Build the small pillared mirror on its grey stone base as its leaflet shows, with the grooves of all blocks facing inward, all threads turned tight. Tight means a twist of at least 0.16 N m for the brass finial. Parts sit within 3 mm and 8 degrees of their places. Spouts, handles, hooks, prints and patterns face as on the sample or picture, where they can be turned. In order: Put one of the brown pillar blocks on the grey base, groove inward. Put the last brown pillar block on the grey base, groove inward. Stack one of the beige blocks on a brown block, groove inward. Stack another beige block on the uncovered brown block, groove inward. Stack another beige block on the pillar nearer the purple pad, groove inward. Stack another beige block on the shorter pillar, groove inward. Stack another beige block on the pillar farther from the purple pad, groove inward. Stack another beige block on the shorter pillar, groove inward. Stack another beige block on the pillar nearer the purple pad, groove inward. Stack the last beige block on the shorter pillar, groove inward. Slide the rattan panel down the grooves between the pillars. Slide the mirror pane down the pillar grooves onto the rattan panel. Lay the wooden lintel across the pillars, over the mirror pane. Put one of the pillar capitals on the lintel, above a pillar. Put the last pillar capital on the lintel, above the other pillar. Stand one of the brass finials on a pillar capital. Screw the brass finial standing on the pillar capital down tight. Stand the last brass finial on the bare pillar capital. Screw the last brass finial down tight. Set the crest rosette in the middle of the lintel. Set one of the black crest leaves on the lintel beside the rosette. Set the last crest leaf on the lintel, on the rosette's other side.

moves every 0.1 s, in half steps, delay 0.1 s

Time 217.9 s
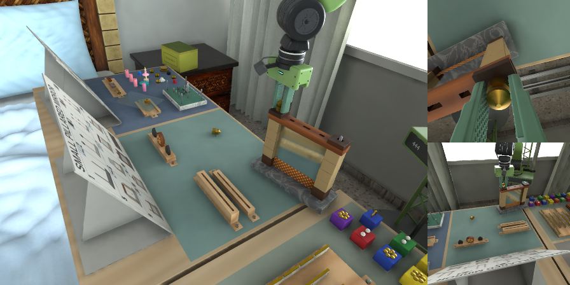C536 R555595417500600500458500591023e637450424

R500498500500532500500
R500498500500514500500
hold
hold
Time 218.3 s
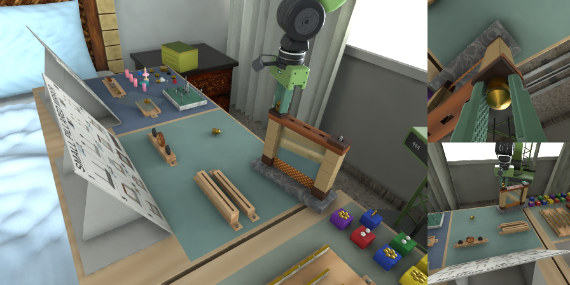C536 R555595417500600500472500596023e637450424

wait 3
R500496500
hold
hold
R500496500500500500510
R500496500500500500509
hold
hold
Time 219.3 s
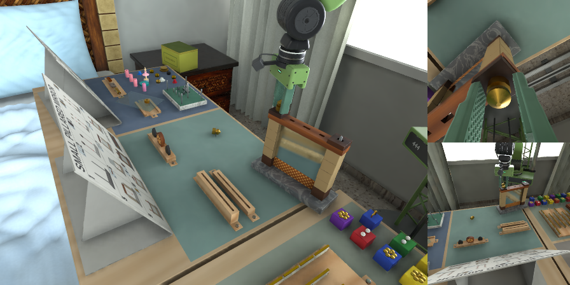C536 R555594417500600500472500596032e638450424

R500500500500492500500
R500498500500476500500
R500498500500456500500
R500500500500436500500
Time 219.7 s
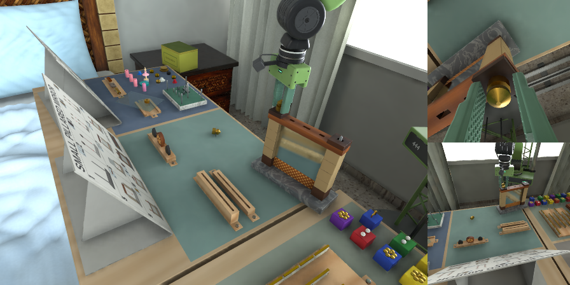C536 R555594417500600500455500589032e638450424

R500500500500424500500
R500500500500420500500
R500500500500418500500
R500500500500418500500
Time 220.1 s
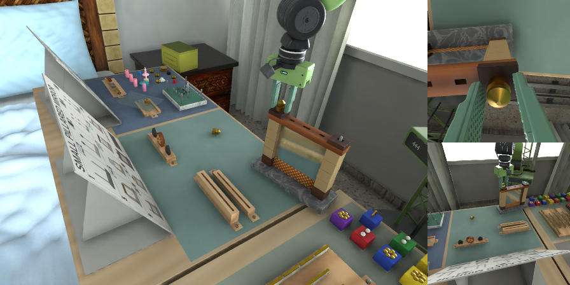C536 R555594417500600500412500548032e638450424

R500500500500420500500
R500500500500420500500
R500500500500418500500
R500500500500418500500
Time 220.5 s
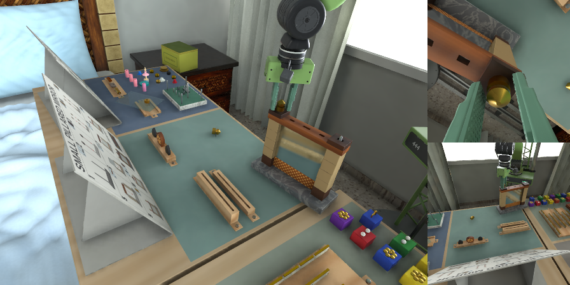C536 R555594417500600500400500496032e638450424

R500500500500420500500
R500500500500420500500
R500500500500418500500
R500500500500418500500
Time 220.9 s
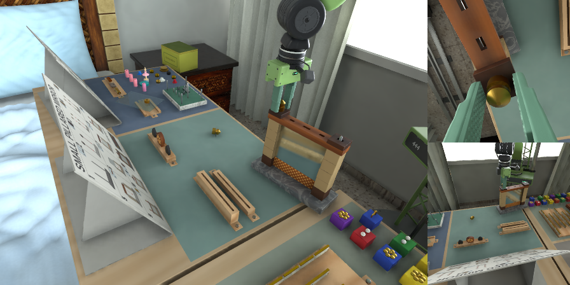C536 R555594417500600500426500432032e638450424

R500500500500420500500
R500500500500420500500
R500500500500418500500
R500500500500418500500
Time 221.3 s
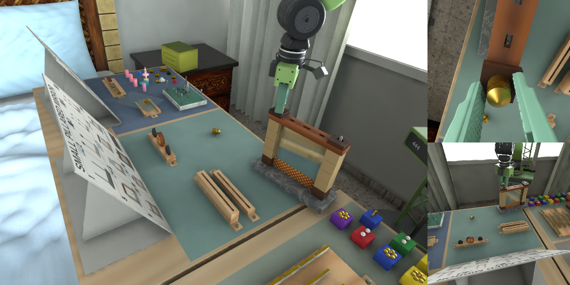C536 R555594417500600500480500402032e638450424

R500500500500420500500
R500500500500420500500
R500500500500418500500
R500500500500418500500
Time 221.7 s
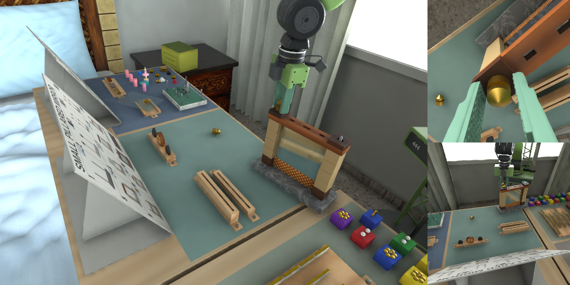C536 R555594417500600499541500409032e638450424

R500500500500420500500
R500500500500420500500
R500500500500418500500
R500500500500418502500
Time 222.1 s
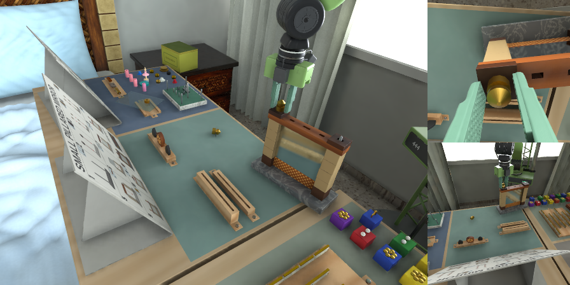C536 R555594417500600500586499449032e638450424

R500500500500420502500
R500498500500420500500
R500500500500418500500
R500500500500418500500
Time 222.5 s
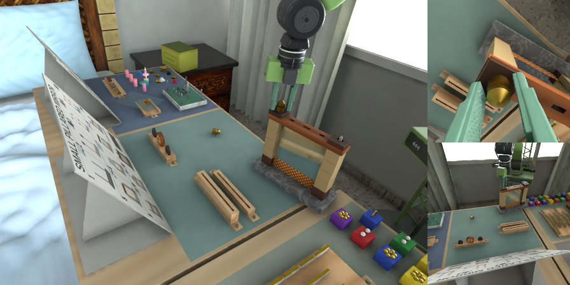C536 R555594417500600499600500509032e638450424

R500500500500420500500
R500500500500420500500
R500500500500418500500
R500500500500418502500
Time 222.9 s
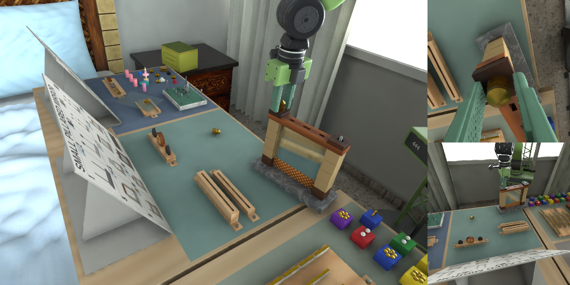C536 R555594417500600500581500559032e638450424

R500500500500420502500
R500498500500420500500
R500500500500428500500
R500502500500446500500
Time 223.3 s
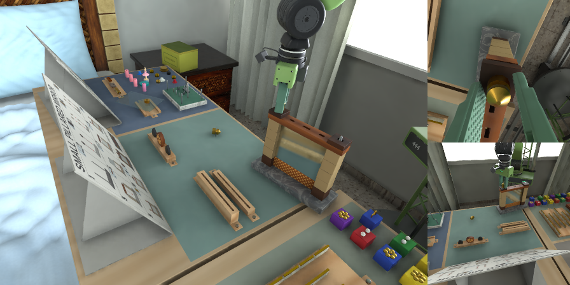C536 R555594417500600500526500596032e638450424

R500500500500468500500
hold
hold
hold
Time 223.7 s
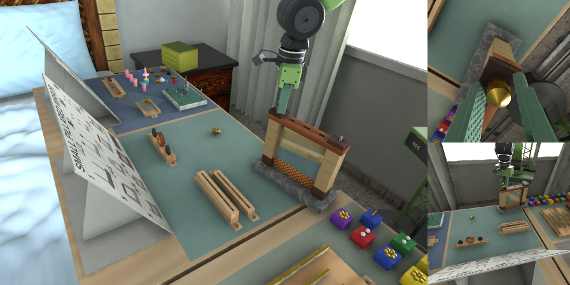C536 R555594417500600500512500599032e638450424

hold
hold
hold
R500502500
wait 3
R500500500500500500487
hold
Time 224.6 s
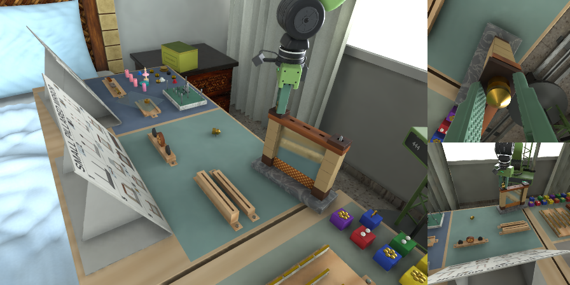C536 R555594417500600500513500599032e638450424

hold
hold
R500500500500508500500
R500500500500522500500
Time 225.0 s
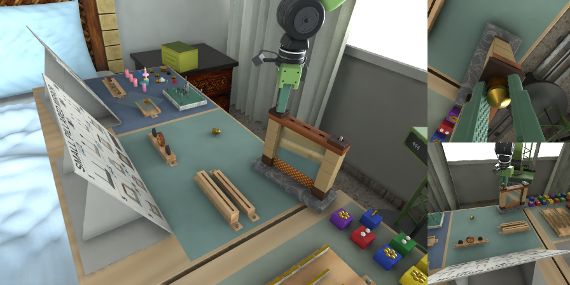C536 R555594417500600500513500599022e638450424

R500502500500542500500
R500502500500564500500
R500502500500578500500
R500502498500582500500
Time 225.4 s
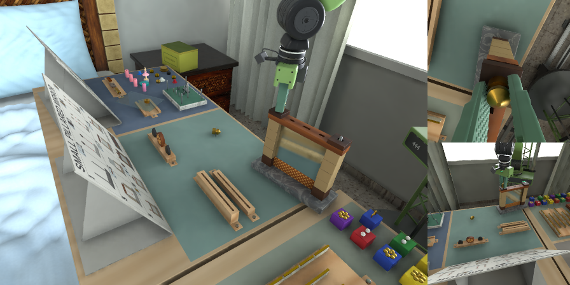C536 R555594417500600500549500587022e638450424

R500502498500582500500
R500500500500582500500
R500500500500582500500
R500500500500580500500
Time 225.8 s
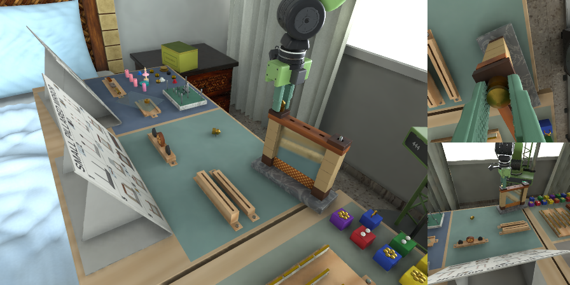C536 R555594417500600500591500541022e638450424

R500500498500580498500
R500500498500582500500
R500500498500582500500
R500500500500580500500
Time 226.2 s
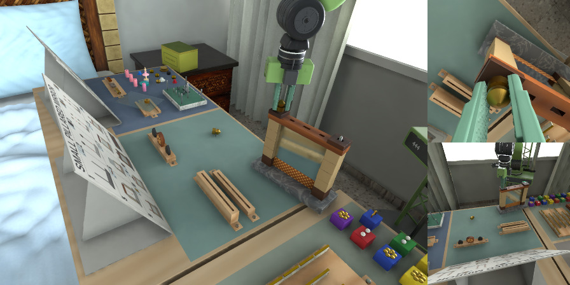C536 R555594417500600500598500481022e638450424

R500500500500580500500
R500500500500582500500
R500500498500582500500
R500500498498580500500
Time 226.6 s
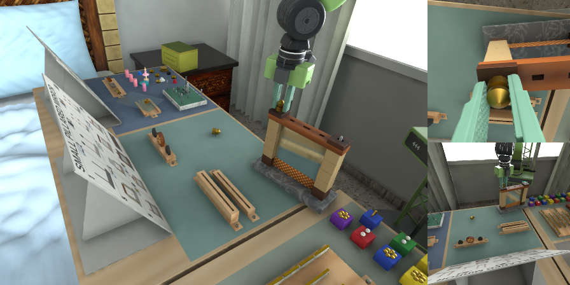C536 R555594417500600500568500427022e638450424

R500500500498580500500
R500500500500582500500
R500500500500582500500
R500500500500580500500
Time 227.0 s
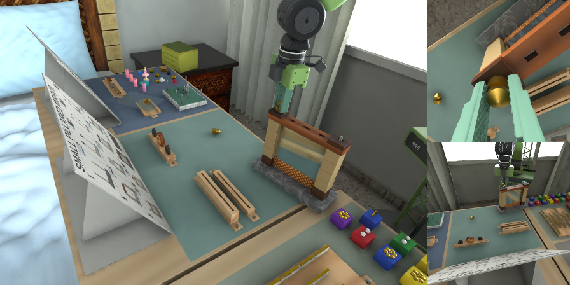C536 R555594417500600500513500401022e638450424

R500500500500580500500
R500500500500582500500
R500500500500582500500
R500500500498580500500
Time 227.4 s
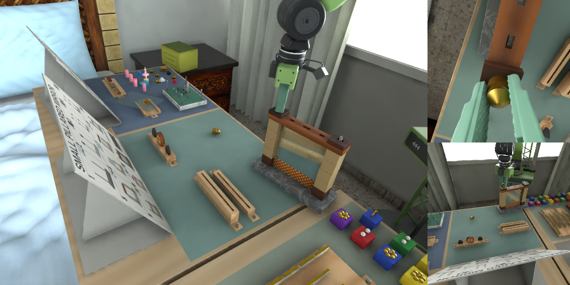C536 R555594417500600500453500412022e638450424

R500500500498580500500
R500500500500582500500
R500500500500582500500
R500500500500580500500
